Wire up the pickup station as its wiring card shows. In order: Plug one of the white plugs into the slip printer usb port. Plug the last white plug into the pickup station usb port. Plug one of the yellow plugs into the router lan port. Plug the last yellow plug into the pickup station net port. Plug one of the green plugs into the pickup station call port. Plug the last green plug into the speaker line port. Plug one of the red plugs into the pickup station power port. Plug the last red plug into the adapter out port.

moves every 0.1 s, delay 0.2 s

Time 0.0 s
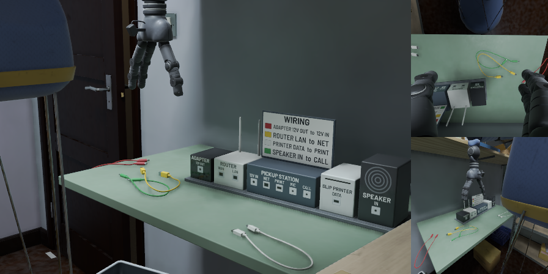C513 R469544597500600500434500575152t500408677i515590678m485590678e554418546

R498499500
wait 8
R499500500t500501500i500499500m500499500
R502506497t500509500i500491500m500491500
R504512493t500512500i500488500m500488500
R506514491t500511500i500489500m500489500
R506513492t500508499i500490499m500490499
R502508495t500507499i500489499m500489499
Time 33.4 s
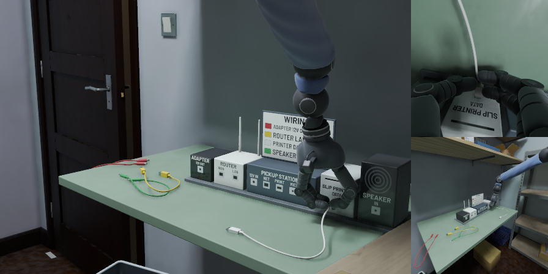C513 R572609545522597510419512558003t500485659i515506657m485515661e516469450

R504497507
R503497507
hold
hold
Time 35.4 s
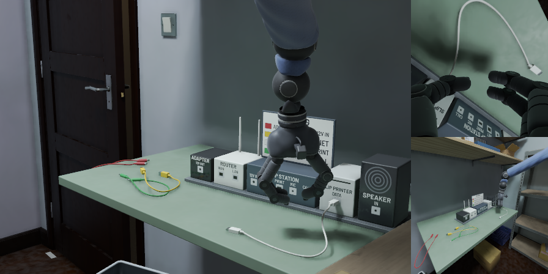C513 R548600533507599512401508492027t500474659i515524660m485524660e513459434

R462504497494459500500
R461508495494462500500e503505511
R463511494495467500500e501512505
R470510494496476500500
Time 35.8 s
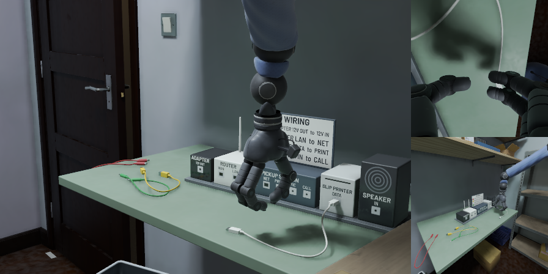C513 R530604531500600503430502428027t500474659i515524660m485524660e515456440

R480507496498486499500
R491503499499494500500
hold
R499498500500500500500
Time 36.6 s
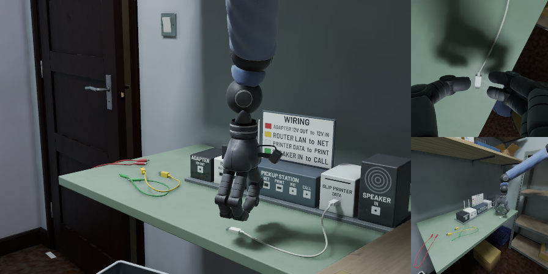C513 R521608529500600500451500413027t500474659i515524660m485524660e515458441

R499518501501500502500t500503499i500498499m500498499
R499521500t500505498i500496499m500496499
R499517500t500500501i500500501m500499500
R498511500t500499501i500501501
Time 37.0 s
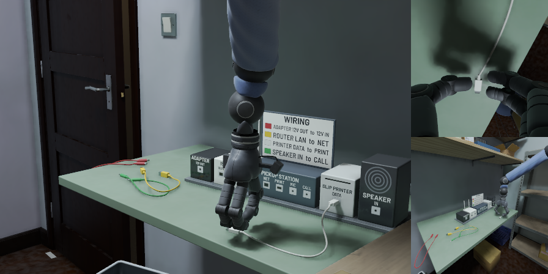C513 R521616529498600501451499413021t500478658i515521659m485522659e515463443

R498504501501500500500m500501501
R498500500
Rt500499500
hold
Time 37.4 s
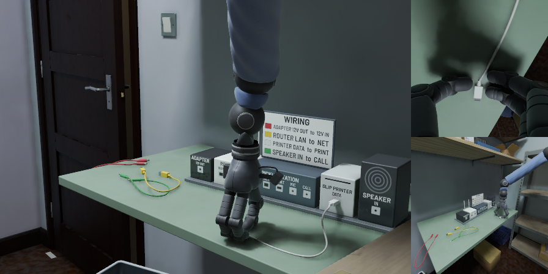C513 R521619529497600501451500413022t500477659i515521660m485521660e515465443

Rt500505500i500496501m500496500
Rm500495500
R499500500t500505500i500495500m500495500
Rt500504500i500495500m500495500
Ri500495500m500495500
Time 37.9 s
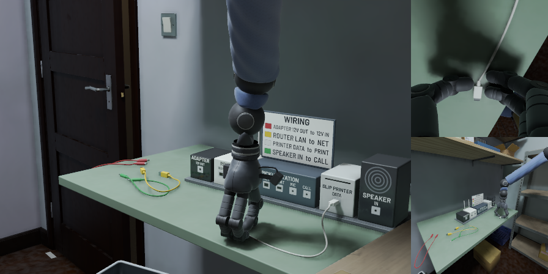C513 R521619529498600501451500413016t500480659i515519660m485519660e515465443

Rt500503500
Rt500501499i500499500m500497499
Rt500505497i500497498m500495497
Rt500507495i500495497m500493496
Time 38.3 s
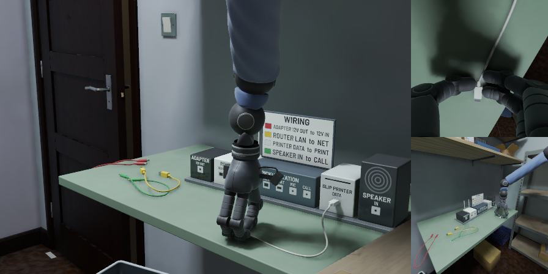C513 R521619529498600501451500413009t500483659i515514660m485515661e515465443

Rt500507496m500493497
R498498500
R498493500
R499486501500502500500t500506497i500497499m500494498
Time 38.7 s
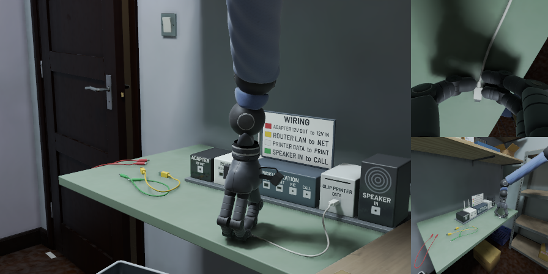C513 R521619529497600501451500413007t500484658i515512658m485514659e515465443

R500475505500509500500t500504498i500499500m500496499e500490497
R502469510500518500500t500503498i500500501e501487500
R506473518500528500500t500504498
R509482526500536501500t500505498i500499500m500495499
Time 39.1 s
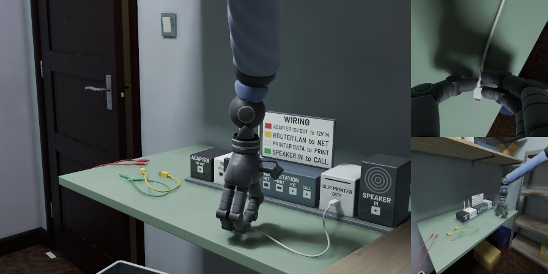C513 R521614530497600502445500416006t500484659i515511658m485514660e515463441

R511488529500540501500t500506497i500498499m500494498
R511492531500541500500i500497499
R510494530500541500500t500507496i500496499m500493497e504507523
R510494530501540500500t500508495i500496498m500492496
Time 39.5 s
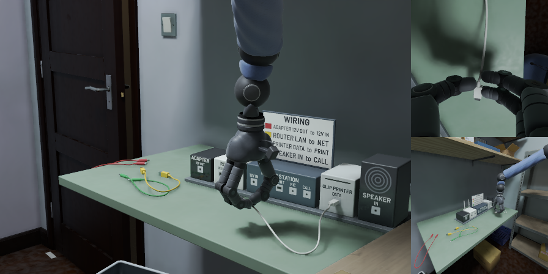C513 R526605542498600503408500461006t500484659i515512659m485514661e516463448

R511494531501540500500t500508496
R512498531500539500500i500497499m500493497
R515505530500534499500t500507496i500498499
R516512529500527499500e501514531
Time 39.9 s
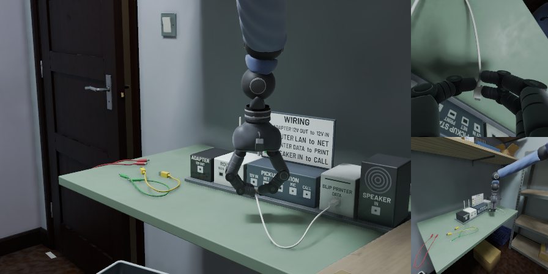C513 R531603554500600504401499515005t500484659i515510658m485514660e517466456

R512512521501517499500t500506497i500499500
R507508512501509499500m500494498
R502503504t500505497
R500499501t500504497i500500501m500495498
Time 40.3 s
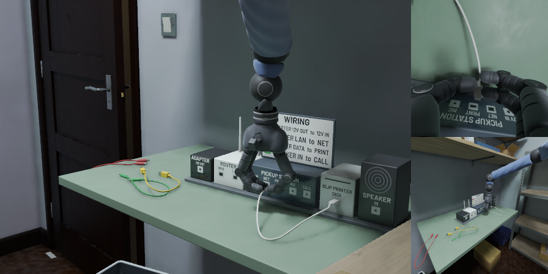C513 R538608566502600503417500555005t500484660i515510659m485514661e518472469

Rt500503498m500496498
hold
hold
R499498503498503495500i500500499
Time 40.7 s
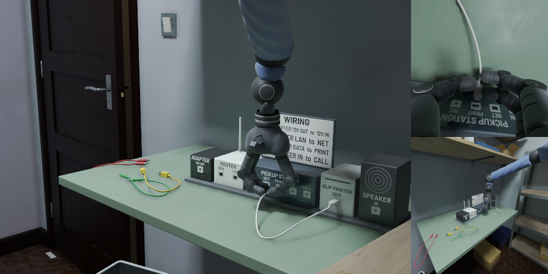C513 R539609567503600504417500556006t500484660i515511660m485514661e518472469

R500498505496505489500
R500497506496506487500m500496499
R499497505496506488500
R499498503497504493500
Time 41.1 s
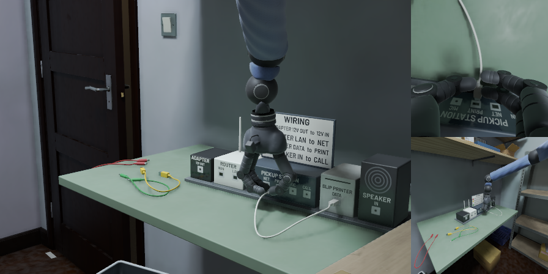C513 R540609568513599500421510560006t500484660i515511659m485514661e518472474

R499499501m500496498
hold
hold
hold
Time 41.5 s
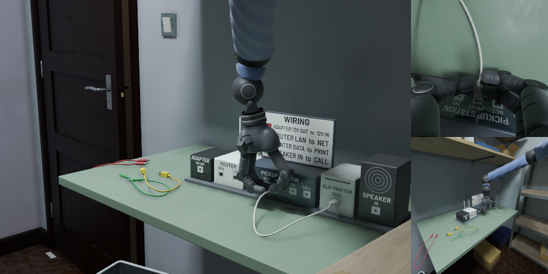C513 R540609569521598496425519563006t500484660i515511659m485514661e518473477

hold
R499499503500500499500
R501499504500500498500
R501499504
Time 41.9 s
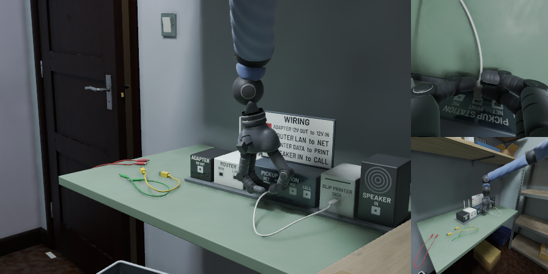C513 R540609569521598496425519563006t500484660i515511659m485514661e518473478

R501499503
R501498503
R502497504
R503497506
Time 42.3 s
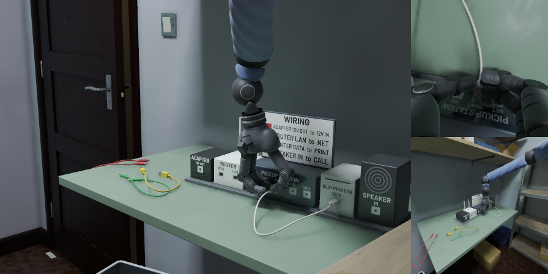C513 R541609570522597496425520563006t500483660i515511659m485514661e518473479

R503498506t500504498i500499500m500495498
R502498505t500505498i500498500
Rt500506497i500498499
Ri500498499m500494497
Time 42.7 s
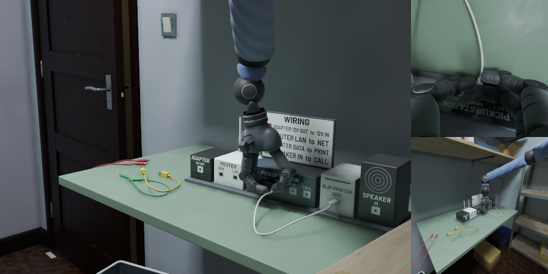C513 R542609572523597496425520563006t500483660i515511660m485514661e518473480

hold
Rt500505497m500495498
Ri500501500
Rt500504498
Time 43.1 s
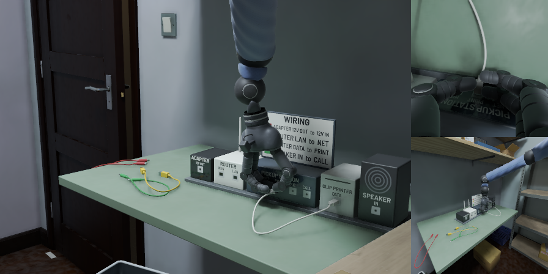C513 R543609572523597496425520563005t500484660i515509659m485514661e518473481

Ri500501501
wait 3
Rt500503498m500496498
Ri500501500
hold
hold
Rt500502499m500497499
Rt500501500m500499500
Rt500499500m500501500
Rt500497500i500502500m500503500
Rt500496500i500504500m500504500
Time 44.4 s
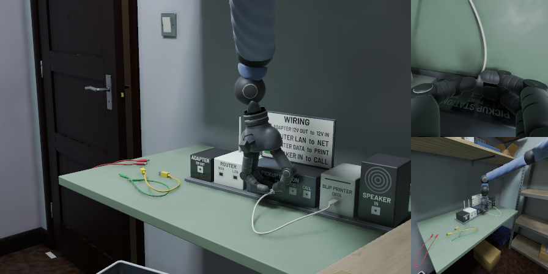C513 R543609572523597496425520563006t500484660i515511660m485514661e518473481

R498499500t500495500i500506500m500505500
Rt500497499i500508500m500504499
Ri500505500
Rt500500499
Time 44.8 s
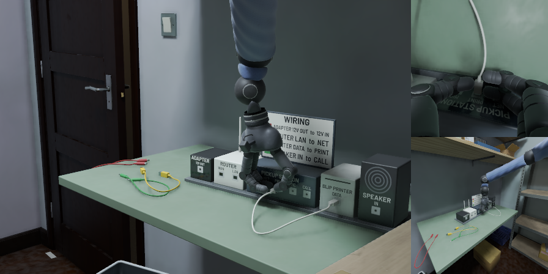C513 R543609572522597496425520563016t500479660i515516659m485519661e518473481

Ri500501501
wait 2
R498499500501499501500
R497499497502498503500
R497499495503497506500
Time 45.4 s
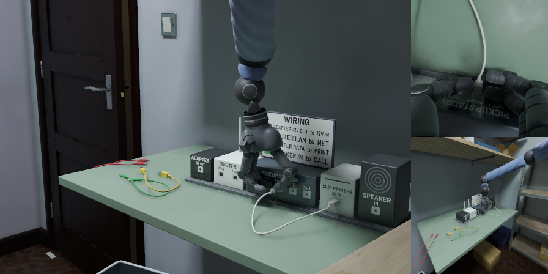C513 R543609572522597496425520563018t500479658i515520660m485520660e518473481

R496499494504497507500
R496500495503497507500
R498499497502498504500
hold
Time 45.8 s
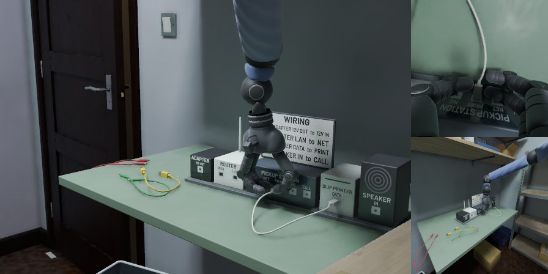C513 R541609570512599502420509560018t500479658i515520660m485520660e518474473

hold
hold
R498500500t500505500i500495500m500495500
R498500499
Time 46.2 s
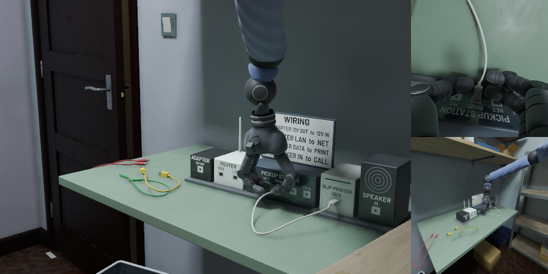C513 R541609570511599503420507560018t500479658i515520660m485520660e518474472

Rt500505500i500495500m500495500
R498499500t500504500i500496500m500495500
hold
Rt500500499i500498499m500498499
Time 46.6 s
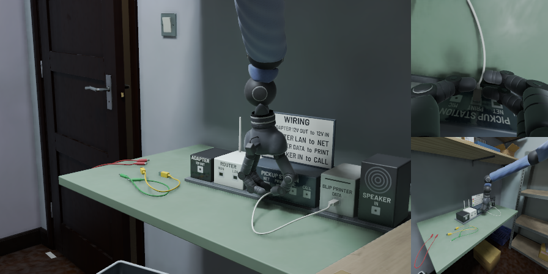C513 R541610570511599503420507560007t500484659i515514660m485515660e518474472

R500498501t500503498i500496498m500496498
R501498503t500506496i500494497m500494497
R502498504i500494497m500494497
R502498504500500500500m500494497
